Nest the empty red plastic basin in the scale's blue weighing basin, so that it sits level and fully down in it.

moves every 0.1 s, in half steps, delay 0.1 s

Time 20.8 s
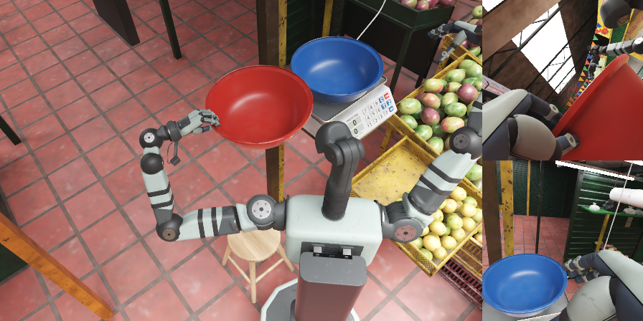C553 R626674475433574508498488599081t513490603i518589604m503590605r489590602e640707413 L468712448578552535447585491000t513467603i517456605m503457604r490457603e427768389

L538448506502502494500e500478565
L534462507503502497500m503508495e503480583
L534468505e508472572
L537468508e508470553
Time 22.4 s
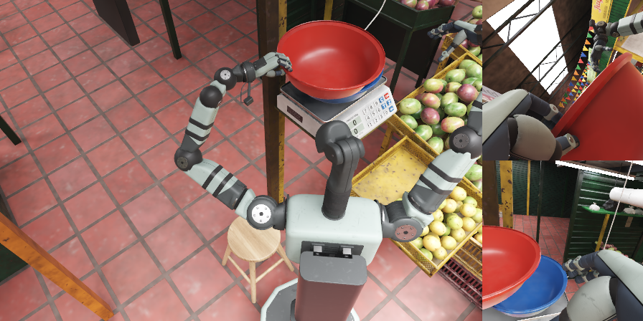C553 R626674475433574508498488599081t513490603i518589604m503590605r489590602e640707413 L526696487576557532443582491000t512467603i518456605m505457605r489456603e442741436

L554526580499500504500
L548534581499500502500
L538540571501498503500
L528548562501498503500
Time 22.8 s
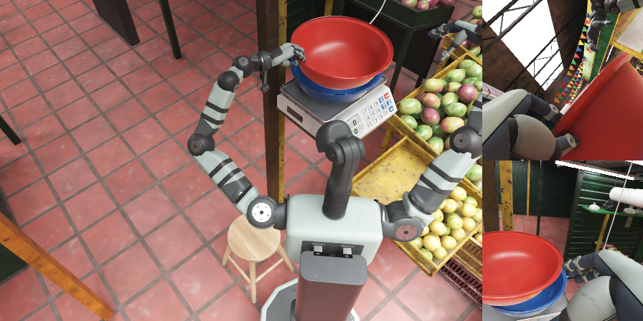C553 R626674475433574508498488599081t513490603i518589604m503590605r489590602e640707412 L538703506573560531440579489000t512467603i517456605m504457605r489457603e452738447

L517550543499500502500
L509552530
L503548518
L499542508
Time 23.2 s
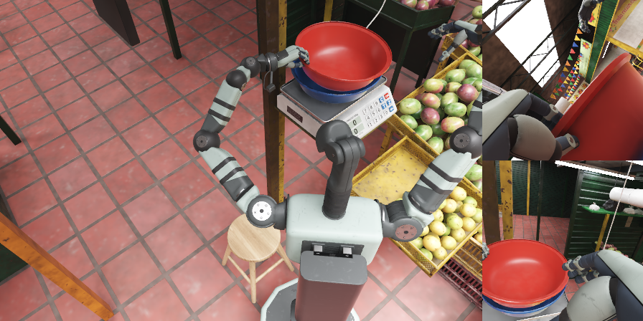C553 R626674475433574508498488599081t513490603i518589604m503590605r489590602e640707412 L542715516572563531438577489000t512467603i517456605m504457605r489457603e456740452

L499534502
L501528498e498520508
L499516497e500514506
Lt503469482m500511493e503506505
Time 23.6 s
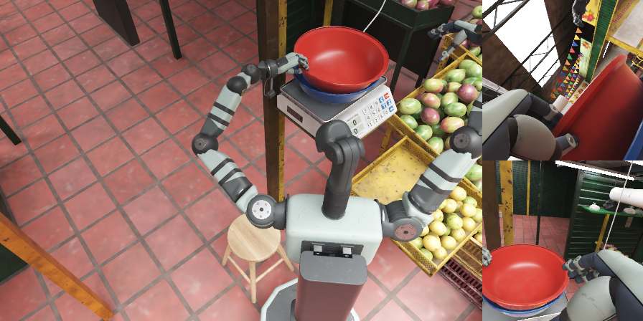C553 R626674475433574508498488599081t513490603i518589604m503590605r489590602e641707412 L542722517572562531438577488000t512467603i517456605m504457604r489457602e454745452

L499498496
hold
L499498496500500500500t503469482m499512492
L502502494500496500500
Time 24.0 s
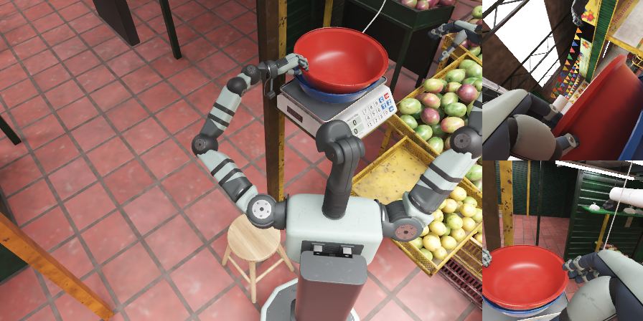C553 R626674475433574508498488599081t513490603i518589604m503590605r489590602e641707412 L542723517572562531438577488000t512467603i517456605m506457604r489457602e453746453

L504506493500492500500
L507510492498490499500
L508514490498486499500m500511493
L510520489498484499500
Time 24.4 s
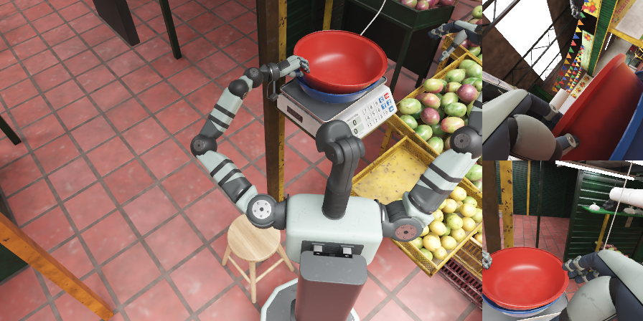C553 R626674475433574508498488599081t513490603i518589604m503590605r489590602e641707412 L543725516569564534438576483000t512467603i517456605m504457604r489457602e452746452

L511520487496484499500
L511518487496486501500t503469482m499512492
L509516486497488501500i498523486m499513491
L506512489498492499500
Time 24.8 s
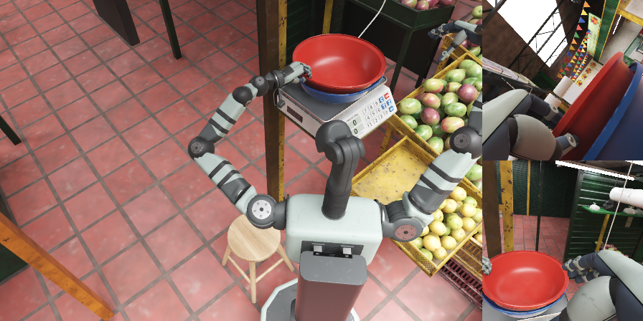C553 R626674475433574508498488599081t513490603i518589604m503590605r489590602e641707412 L545730514564566540439575473000t513467603i517457605m505457604r489458602e450747450

L501510496498498499500m500511493
L491506510498510499500
L481500525500524500500m501510494
L476498536500532500500
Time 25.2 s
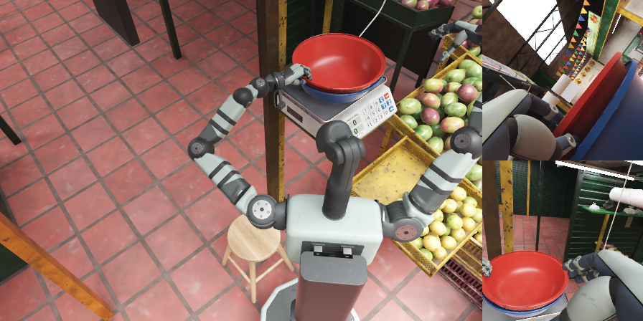C553 R626674475433574508498488599081t513490603i518589604m503590605r489590602e641707412 L544732515565567537438574474000t513467603i518457605m503458604r489458602e450748450

L474498542500536500500
L478498543501536498500
L483498539501534498500
L494498511500512500500
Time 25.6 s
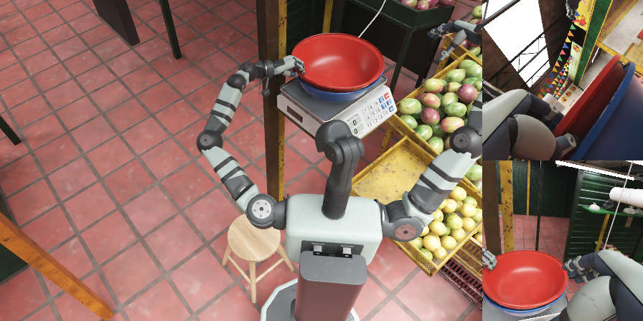C553 R626674475433574508498488599081t513490603i518589604m503590605r489590602e640707412 L539732524572567518434574491000t513467603i518457605m504458604r490459602e457746456

L507496477502486501500e480516491
L513496454503470499500
L517496449501464498500
L519496454501466498500
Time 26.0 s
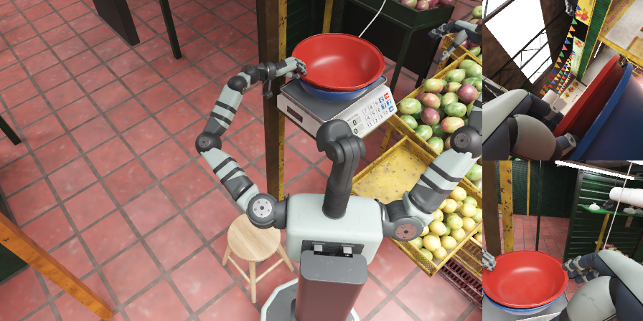C553 R626674475433574508498488599081t513490603i518589604m503590605r489590602e641707412 L541732521569567526435574484000t513467603i518457605m504458604r490459602e456748455

L520498464501472498500
L511498487501488498500
L496498505501504498500
L493500508500508500500
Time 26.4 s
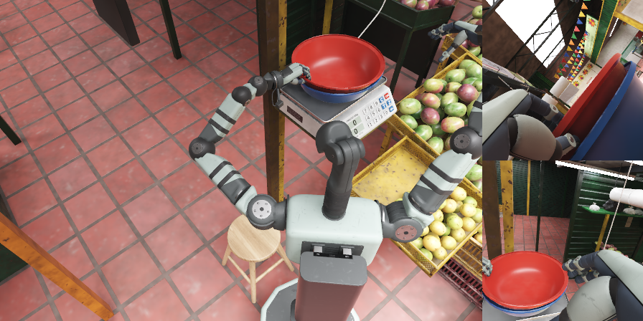C553 R626674475433574508498488599081t513490603i518589604m503590605r489590602e640707412 L544732516565567536438574475000t513467603i518457605m504458604r490458602e451749451

hold
hold
hold
hold
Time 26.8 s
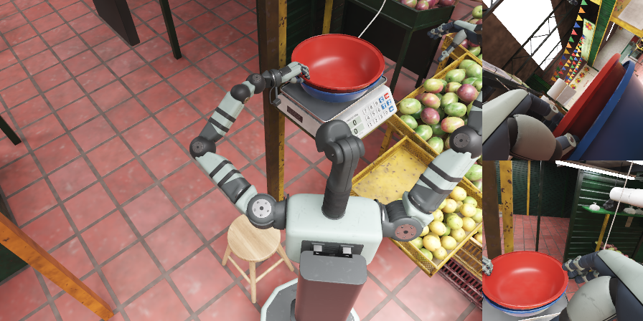C553 R626674475433574508498488599081t513490603i518589604m503590605r489590602e640707412 L543732517566567534437574476000t513467603i518457605m504458604r490458602e451749452

hold
hold
L497498497
hold
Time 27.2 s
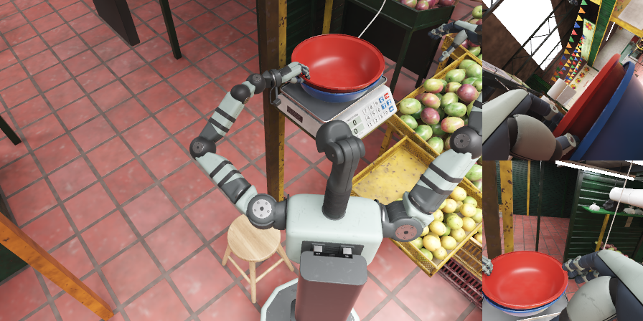C553 R626674475433574508498488599081t513490603i518589604m503590605r489590602e640707412 L543732517566567534437574476000t513467603i518457605m504458604r490458602e451749452

hold
hold
L499494496t501482492i499514493m500506497r501503499
L499490496t500498500i500501500m500501500r500501500
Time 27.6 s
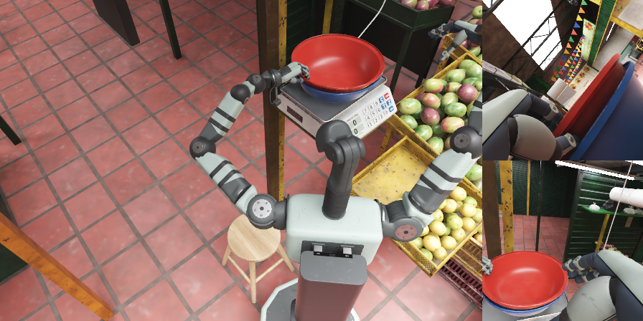C553 R626674475433574508498488599081t513490603i518589604m503590605r489590602e641707412 L543732517566567534437574476000t513467603i518457605m504458604r490458602e451749451

L499488496502498494500t500501500i500499500m500499500r500499500
L499490496501498490500
L495492496502496488500t500500499i500500499m500499499r500499499
L493492496501496485500i500500499m500499499r500499499
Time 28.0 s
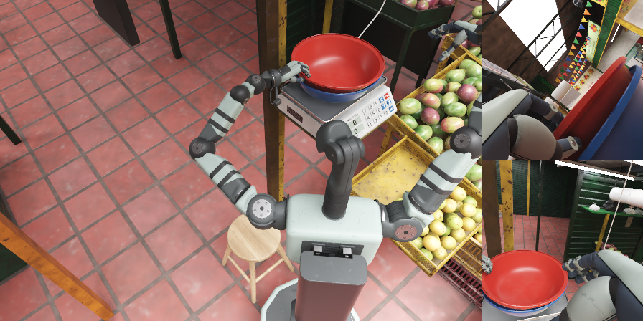C553 R626674475433574508498488599081t513490603i518589604m503590605r489590602e641707412 L543730516569563536442578476003t513471604i517454605m503456605r489456602e450750451

L494492494501496484500t500503499i500496499m500495499r500495500
L492492491502496486500t500507500i501490500m500488500r500489500
L489490488501496490500t500512500i501484500m501483500r500486500
L487492487t500512501i500487501m500487501r500486500
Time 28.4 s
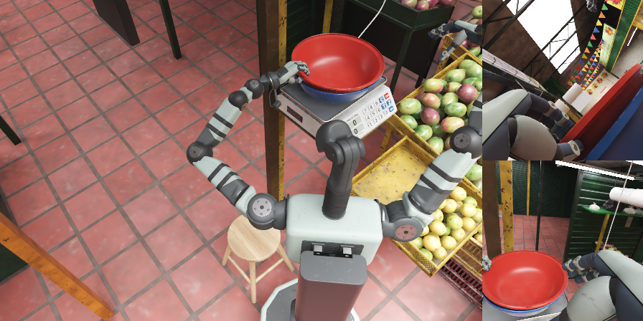C553 R626674475433574508498488599081t513490603i518589604m503590605r489590602e640707412 L542728516573556538450583475015t513476604i518449604m503449604r489449602e448753450

L487494489500500500500t500510501i500493501m500494501r500492500
L487496489t500504501
L485500489t500498500i500501500
L482500486t500498500i500499500m500498500r500498500
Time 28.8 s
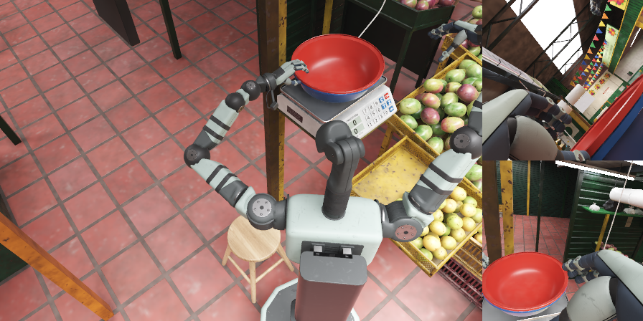C553 R626674475433574508498488599081t513490603i518589604m503590605r489590602e640707412 L538727513574556538451583475034t512486605i518439605m503439605r489439602e445754447

L478496478t500502500i500495500m500495500r500494500
L472490470t500505500i500493500m500493500r500493500
L465486459
L458482453e475508467
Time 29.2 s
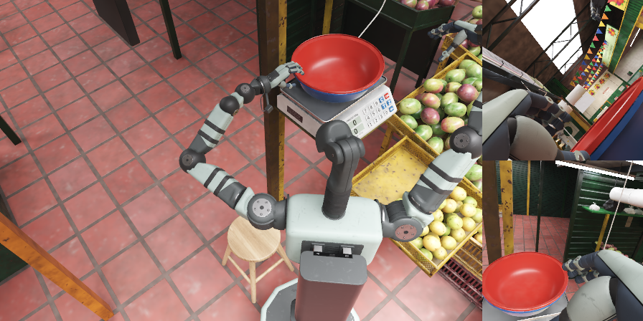C553 R626674475433574508498488599081t513490603i518589604m503590605r489590602e640707412 L533726509574556538451583474041t512487605i518434605m503434605r489433602e442754443

L453480449
L453484451
L460484455
L469488465
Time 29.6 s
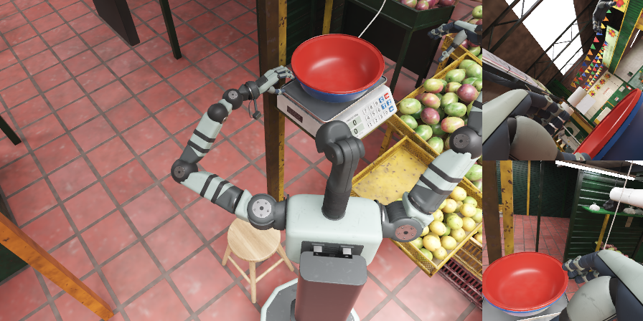C553 R626674475433574508498488599081t513490603i518589604m503590605r489590602e640707412 L523722499574555538451583475044t512489604i518432605m503432605r489432602e436756434

L483492480
L496496492
hold
hold
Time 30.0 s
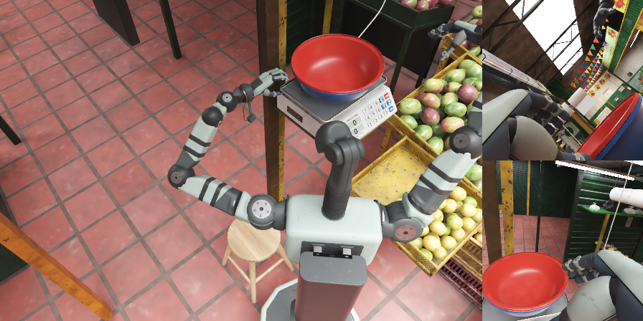C553 R626674475433574508498488599081t513490603i518589604m503590605r489590602e640707413 L520721495574556538451583475044t512489604i518432605m503432605r489432602e434756430

hold
hold
hold
hold
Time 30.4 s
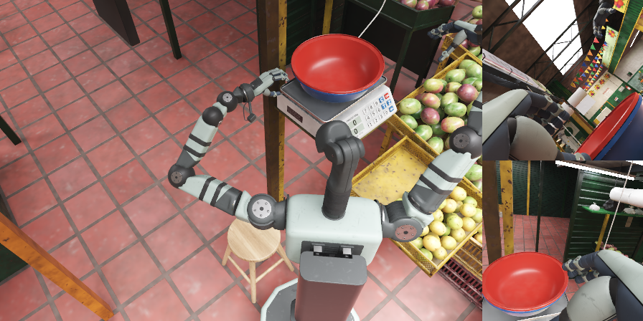C553 R626674475433574508498488599081t513490603i518589604m503590605r489590602e640707413 L520721495574556538450583475044t512489604i518432605m503432605r489432602e434756430

hold
hold
hold
hold
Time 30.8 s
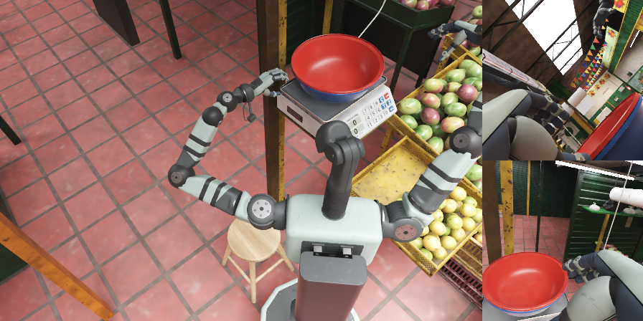C553 R626674475433574508498488599081t513490603i518589604m503590605r489590602e640707413 L520721495574556538450583475044t512489604i518432605m503432605r489432602e434756430

hold
hold
hold
hold
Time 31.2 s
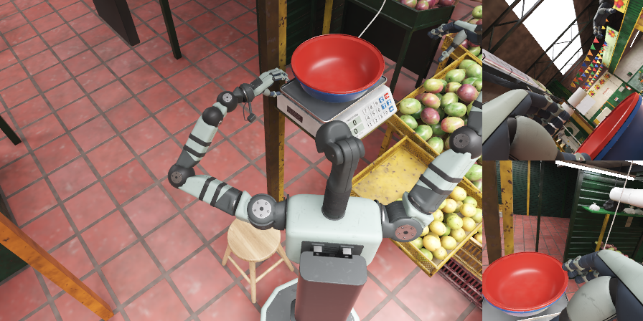C553 R626674475433574508498488599081t513490603i518589604m503590605r489590602e640707413 L520721495574556538451583475044t512489604i518432605m503432605r489432602e434756430

done
